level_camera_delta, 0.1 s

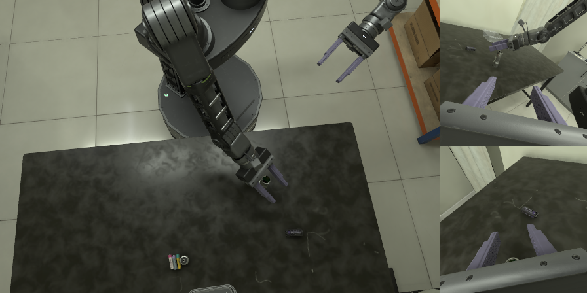R 174 957 164, 62 62 -49, -62 -1 -78, 55. L 345 851 524, -67 33 -67, -74 -21 64, 69. Camera 1064, 0 95 31, 100 0 0

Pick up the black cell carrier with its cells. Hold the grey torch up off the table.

R515511471501482500500 L478522456511495498491
